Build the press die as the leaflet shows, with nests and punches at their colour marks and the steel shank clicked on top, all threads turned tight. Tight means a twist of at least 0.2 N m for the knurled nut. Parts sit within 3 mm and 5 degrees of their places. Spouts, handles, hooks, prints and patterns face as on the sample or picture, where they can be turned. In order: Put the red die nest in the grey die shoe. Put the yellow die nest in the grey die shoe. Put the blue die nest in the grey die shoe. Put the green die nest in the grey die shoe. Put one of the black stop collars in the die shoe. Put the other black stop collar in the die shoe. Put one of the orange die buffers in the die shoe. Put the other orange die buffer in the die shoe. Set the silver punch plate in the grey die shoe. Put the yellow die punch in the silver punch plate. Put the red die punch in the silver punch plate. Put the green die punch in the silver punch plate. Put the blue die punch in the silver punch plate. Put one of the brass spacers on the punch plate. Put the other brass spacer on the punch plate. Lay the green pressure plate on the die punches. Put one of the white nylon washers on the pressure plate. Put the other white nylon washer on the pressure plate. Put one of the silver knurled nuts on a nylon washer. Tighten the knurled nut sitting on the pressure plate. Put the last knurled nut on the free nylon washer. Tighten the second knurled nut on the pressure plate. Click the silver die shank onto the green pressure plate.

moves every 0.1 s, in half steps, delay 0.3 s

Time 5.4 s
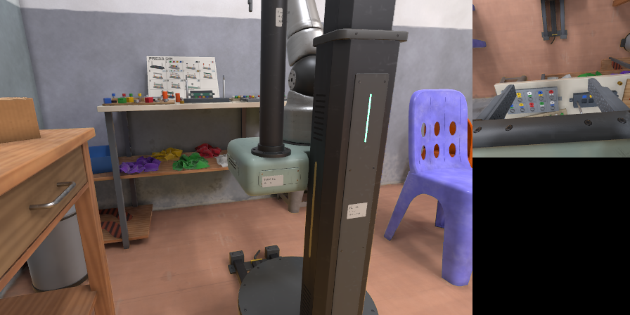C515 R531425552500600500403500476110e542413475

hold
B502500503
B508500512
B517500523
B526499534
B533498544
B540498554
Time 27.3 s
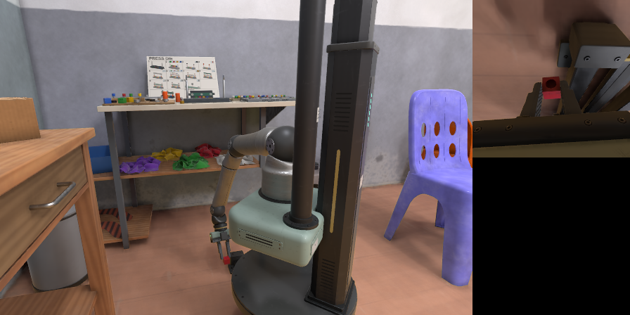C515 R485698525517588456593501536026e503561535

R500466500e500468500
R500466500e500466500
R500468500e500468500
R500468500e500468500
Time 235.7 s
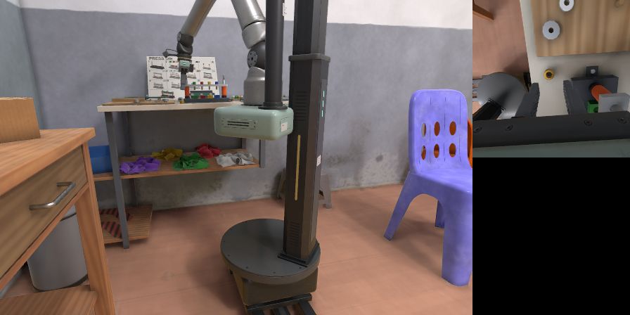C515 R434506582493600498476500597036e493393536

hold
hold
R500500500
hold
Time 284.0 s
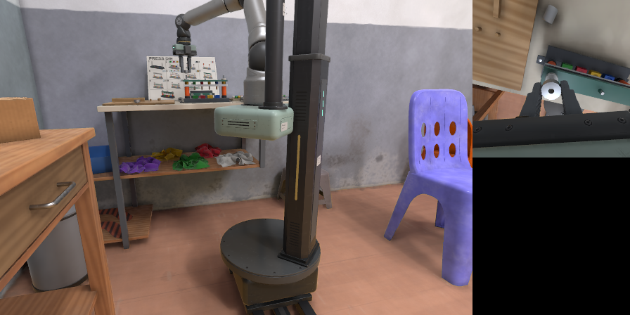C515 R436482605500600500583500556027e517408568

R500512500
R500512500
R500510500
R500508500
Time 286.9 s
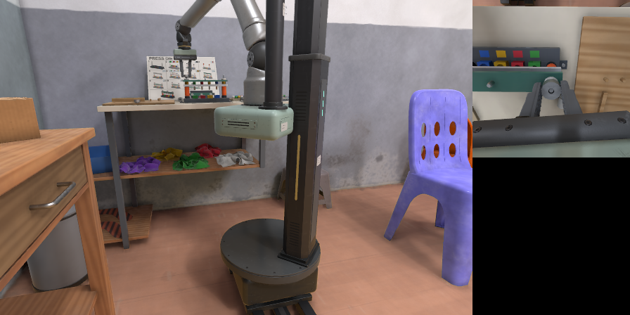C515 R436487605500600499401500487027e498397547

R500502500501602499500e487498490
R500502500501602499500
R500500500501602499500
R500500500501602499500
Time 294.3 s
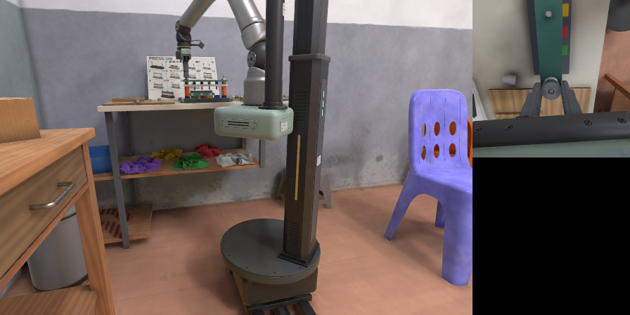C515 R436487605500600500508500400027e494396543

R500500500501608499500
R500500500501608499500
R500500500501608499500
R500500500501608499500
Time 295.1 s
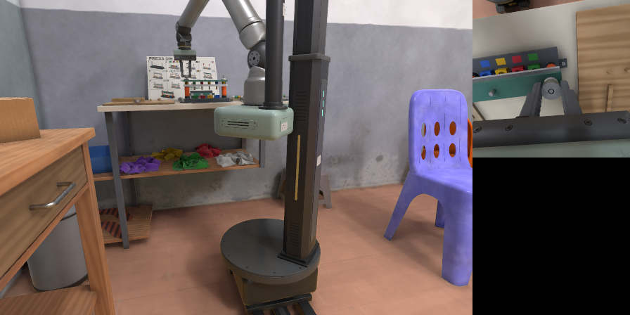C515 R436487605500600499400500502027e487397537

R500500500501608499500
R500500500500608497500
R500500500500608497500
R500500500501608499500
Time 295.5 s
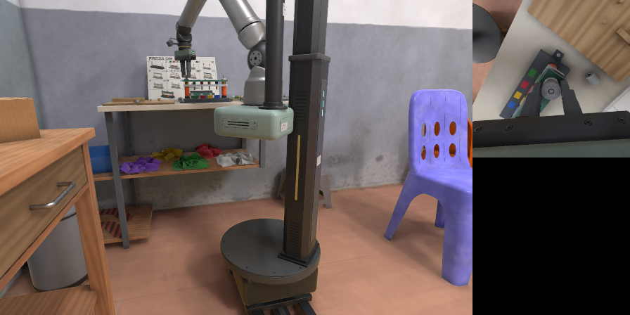C515 R436487605499600499435500576027e483397534

R500500500501608499500
R500500500500608500500
R500500500500608500500
R500500500500608500500
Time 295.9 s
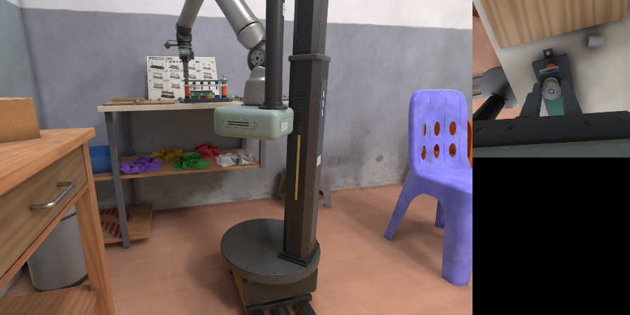C515 R436487605499600500512500599027e479398531

R500500500500600500500
R500498500500562500500
hold
R500498500500502500500
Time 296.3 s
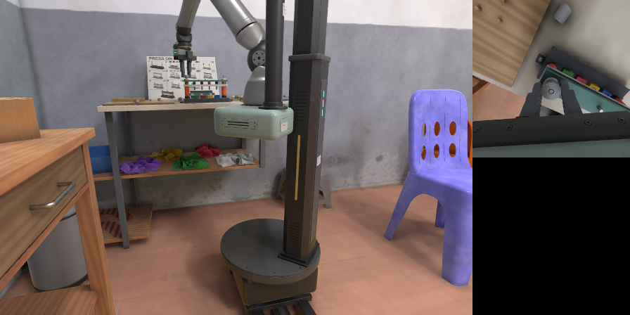C515 R436487605499600500581500559027e474400527

hold
R500498500500500500510
hold
hold
hold
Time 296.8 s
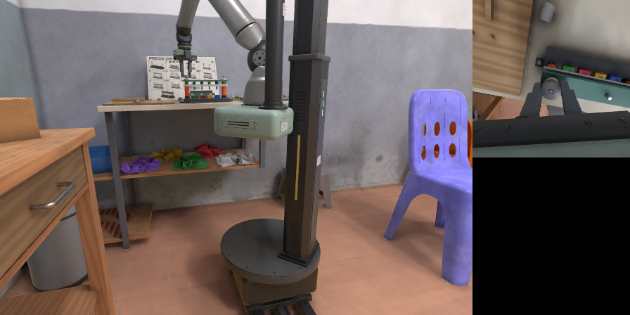C515 R436487605499600500586500552027e473401527

R501502499500492500500
R501502499499454499500
R500500500499412499500
R499500501500396500500
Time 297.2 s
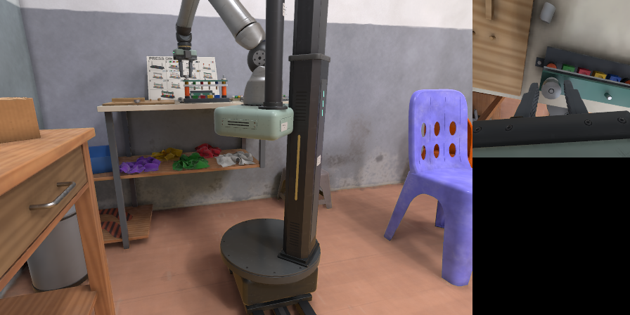C515 R436487605499600500585500552037e473400527

R500498500500394500500
R500500500500392500500
R500500500499390501500
R500500500497392500500
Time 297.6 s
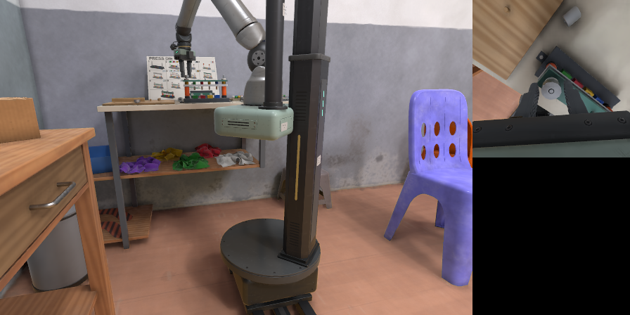C515 R436487604500600500536500593037e478399530

R500500500500392500500
R500500500500392500500
R501500499500392500500
R500500500500392500500
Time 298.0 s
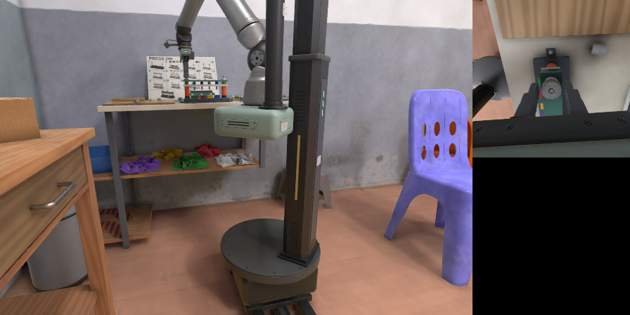C515 R436487605500600499454501589037e482397533

R500500500499392499500
R500500500499392499500
R500500500500392500500
R500500500500392500500
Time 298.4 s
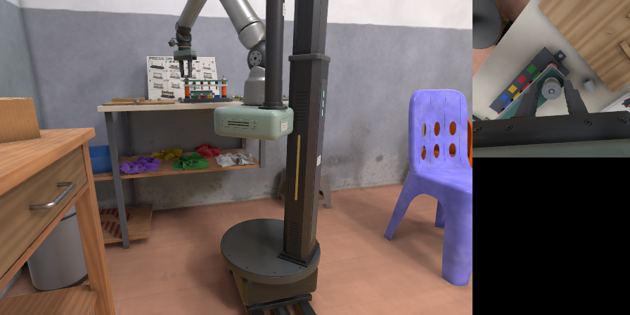C515 R436487604501600500403501525037e486397537

R500500500499392499500
R500500500499392499500
R500500500499392501500
R499500501499392501500
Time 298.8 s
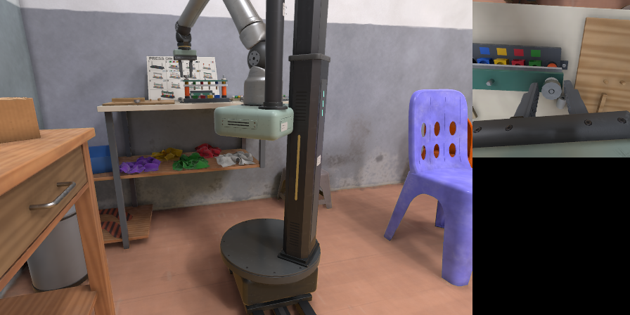C515 R436487604501600501417501445037e490396539

R501500501500392500500
R500500500500392500500
R500500500500394500500
R500500500499392499500
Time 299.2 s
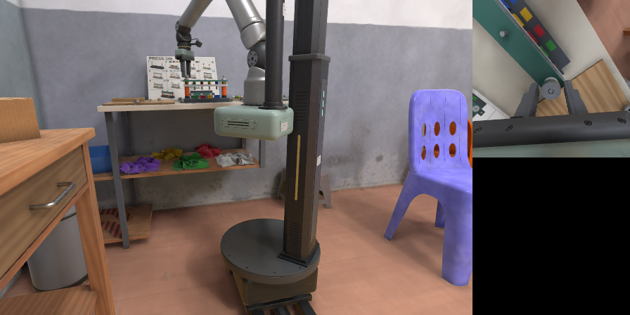C515 R436487605500600500485500401037e494396543

R500500500499392499500
R500502500500392500500
R500502500500392500500
R500500500500392500500
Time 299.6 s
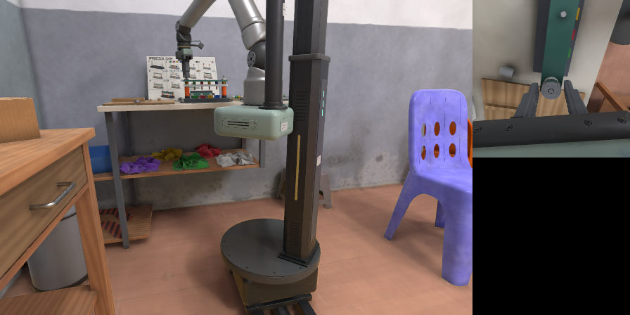C515 R436487605500600500563500423037e497397546

R500500500500392500500
R500500500500392500500
R500500500499400501500
R500500500499438501500
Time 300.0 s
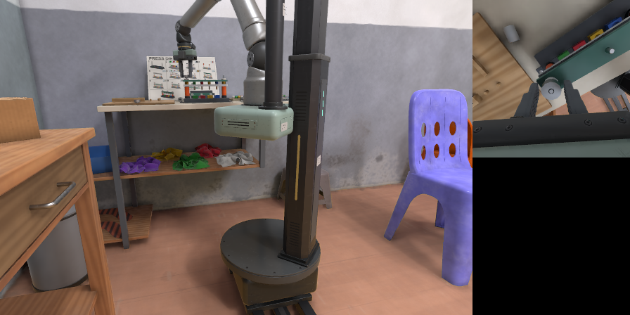C515 R436487605500600501600500495037e501397549

R500500500500480500500
R499500499
R499500499500500500463
R500500500
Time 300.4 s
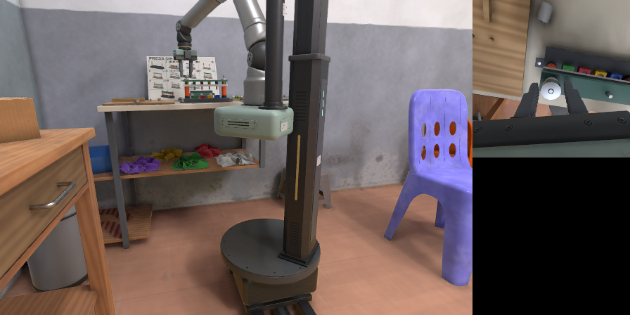C515 R436487605499600500586500552037e503398552

hold
hold
hold
hold
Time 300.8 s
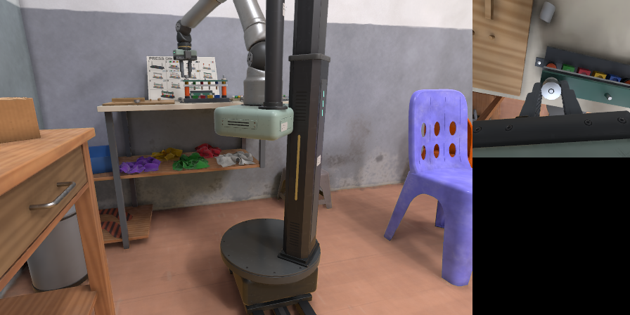C515 R436487605500600500586500552027e503398552

R500500500500548500500
R500500500500594500500
R500500500500606500500
R500500500500608500500
R500500500500608500500
R500500500500608500500
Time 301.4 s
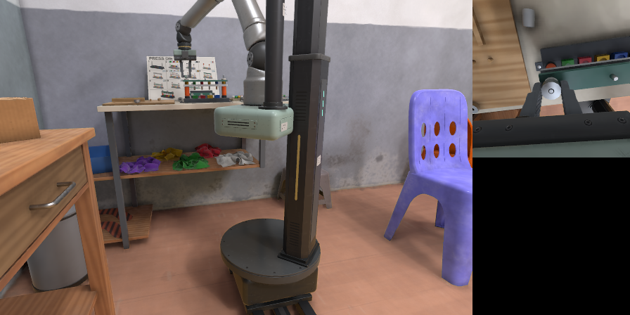C515 R436487605500600500600500498027e500397549

R500500500500608500500
R500500500501608499500
R500500500501608499500
R500500500503608500500
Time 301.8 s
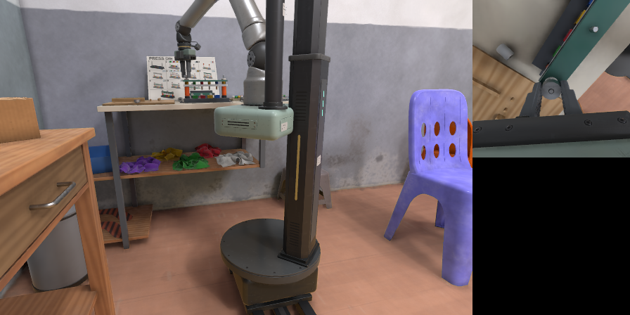C515 R436487605500600500565500424027e497397545

R500500500501608499500
R500500500501608499500
R500500500501608499500
R500500500501608499500
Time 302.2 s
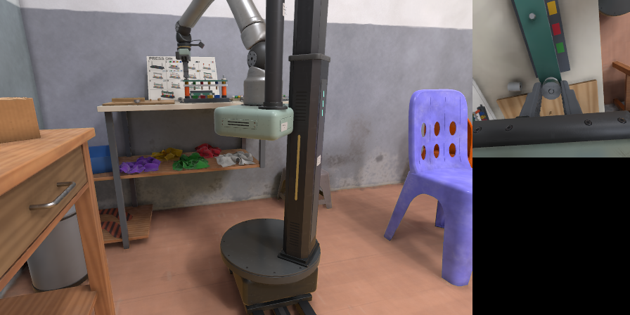C515 R436487605500600500487500401027e493396542

R500500500501608499500
R500500500501608499500
R500500500501608499500
R500500500501608499500
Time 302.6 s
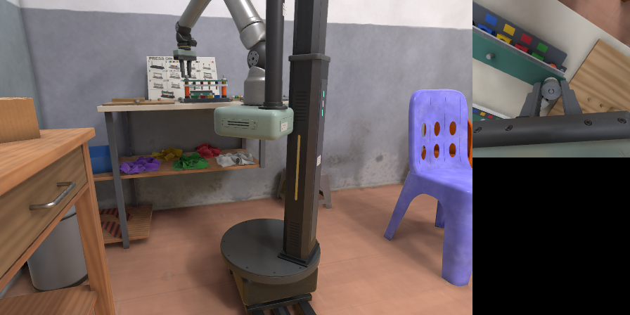C515 R436487605500600499418500443027e489396539

R500500500501608499500
R500500500501608499500
R500500500500608497500
R500500500500608497500
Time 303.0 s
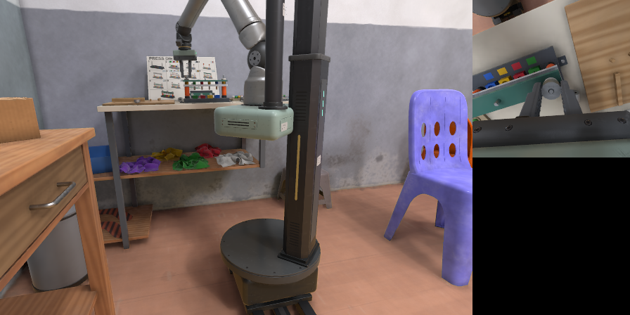C515 R436488605500600499403500523027e485397536

R500500500500608497500
R500500500500608497500
R500500500500608497500
R500500500500608500500
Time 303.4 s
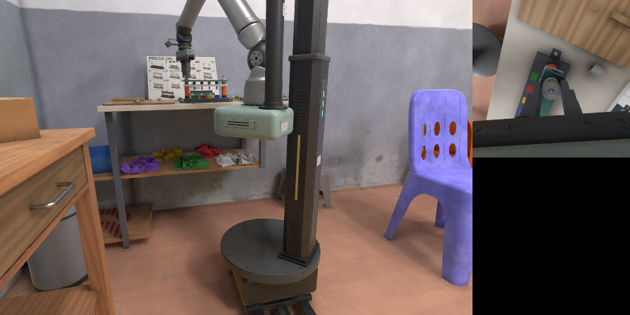C515 R436488605499600500452500588027e481398533

R500500500500608500500
R500500500500608500500
R500500500500608500500
R500500500500600500500
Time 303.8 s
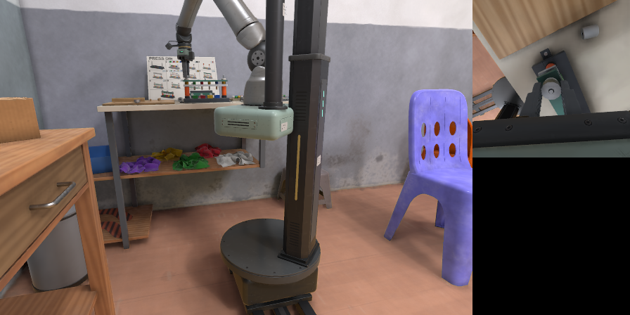C515 R436488605500600500533500594027e477399529

R500498500500562500500
hold
hold
hold
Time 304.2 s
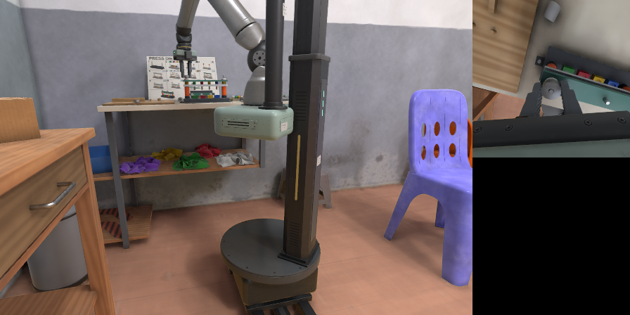C515 R436488605500600500585500553027e472401526

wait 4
R500498500500500500510
hold
hold
hold
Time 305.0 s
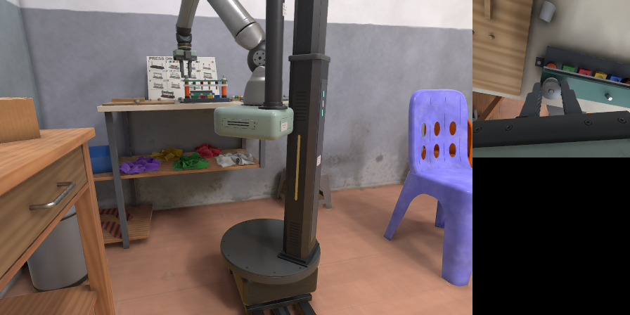C515 R436488605500600500585500552033e472401526

R500500500500476500500
R500500500500430500500
R501500499500400500500
R501500499500394500500
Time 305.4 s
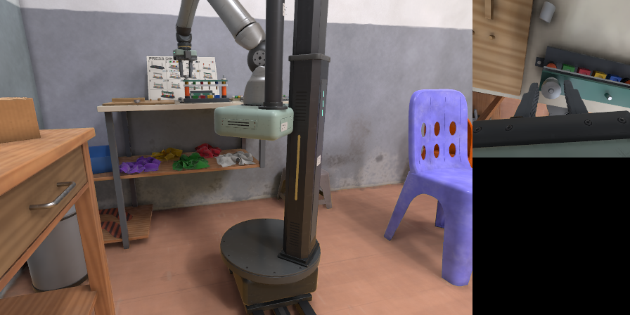C515 R436487605500600500581500558037e473401527

R500500500500392500500
R500500500499392499500
R500500500499392499500
R500500500500392500500
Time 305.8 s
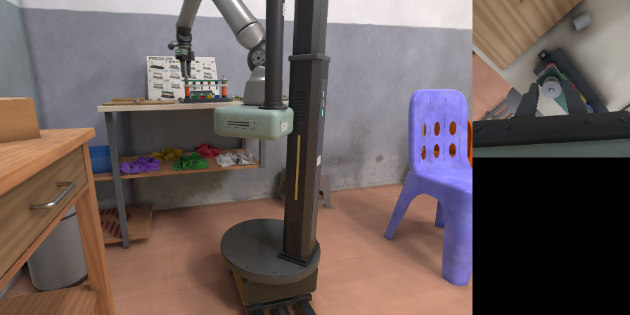C515 R436488604500600500515500599037e478399530

R500500500499392501500
R500500500497392500500
R500500500500392500500
R500500500500392500500
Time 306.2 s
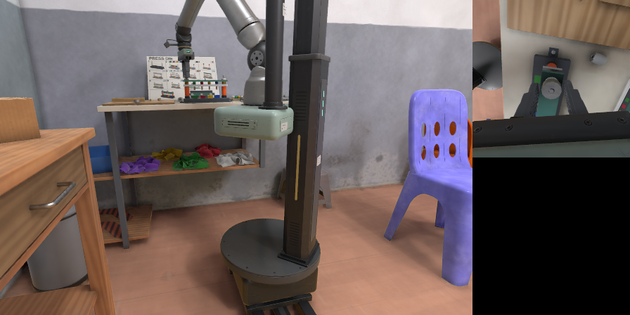C515 R436487604500600499436501577037e482397533

R500498500500392500500
R499500501500392500500
R500500500499392499500
R500500500499392499500
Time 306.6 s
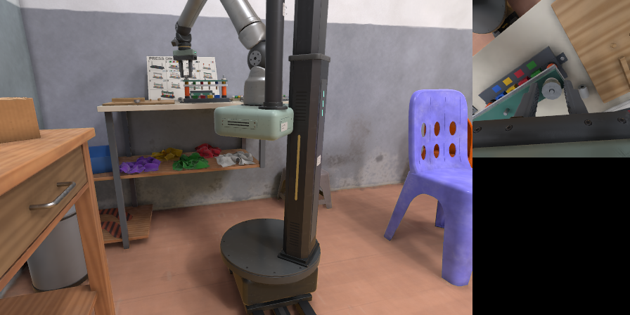C515 R436487605501600500400501504037e486397537

R500500500500392500500
R500500500500394500500
R500500500499392499500
R500500500499392499500
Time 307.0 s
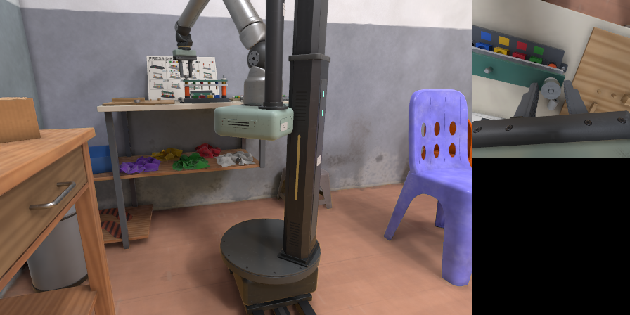C515 R436487604501600500430501429037e490396539

R500500500499392501500
R500500500499392501500
R501500501500394500500
R500502500500392500500
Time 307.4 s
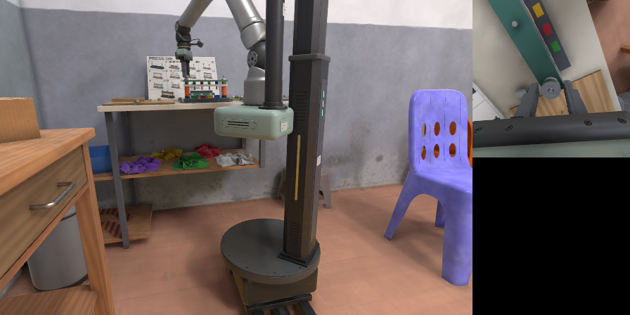C515 R436487604500600500506500400037e493396543

R500502500500392500500
R500500500500392500500
R500500500499392499500
R500500500499392499500
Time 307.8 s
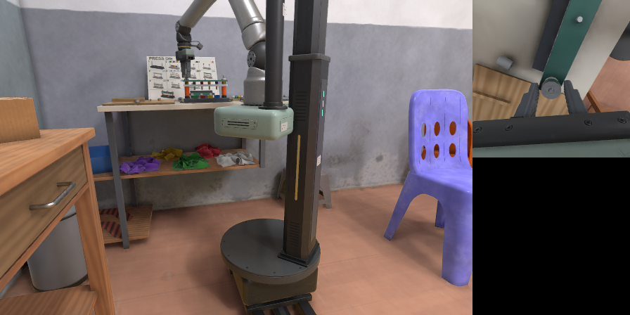C515 R436487605500600501578501437037e497397546

R500500500500392500500
R500500500500392500500
R500500500500418500500
R500500500499462501500
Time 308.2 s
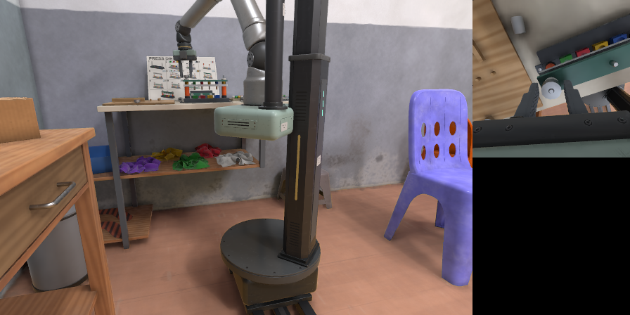C515 R436487605500600500599500516037e501398550

hold
hold
R500500500500502500463
hold
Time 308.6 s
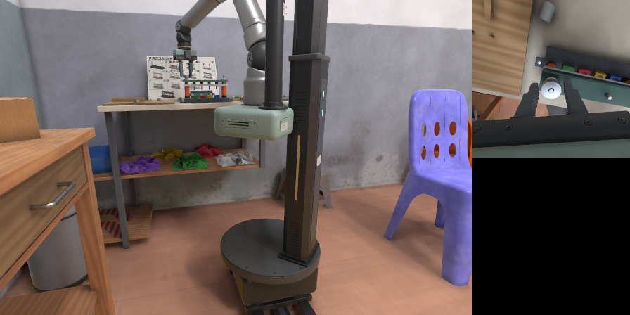C515 R436487605500600500585500552037e503398551

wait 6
R500502500
hold
hold
R500502500500546500500
R500502500500592500500
R500502500500606500500
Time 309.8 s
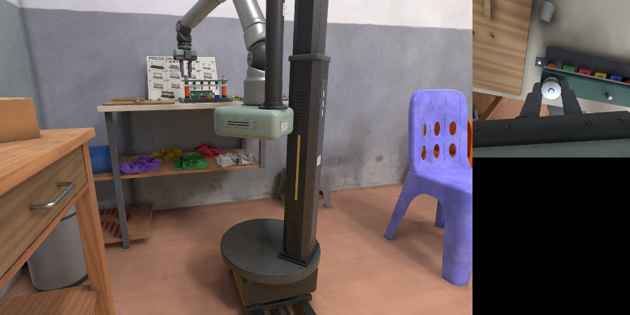C515 R436487605500600500586500551027e503398551

R500502500501608499500
R500502500501608499500
R500502500501608499500
R500502500501608499500
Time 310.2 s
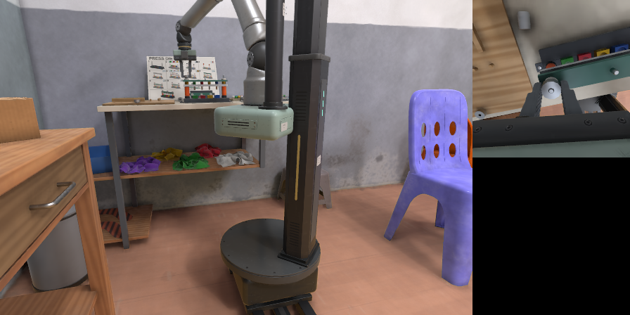C515 R436487605500600500599500488027e499397548

R500502500501608499500
R500502500501608499500
R500502500501608499500
R500502500501608499500
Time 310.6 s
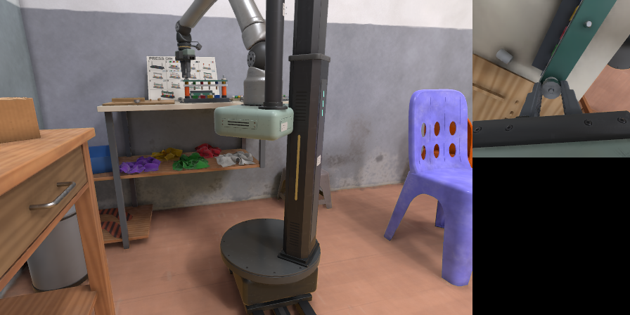C515 R436487605500600500557500418027e495396544

R500502500501608499500
R500502500501608499500
R501502499501608499500
R501502499501608499500
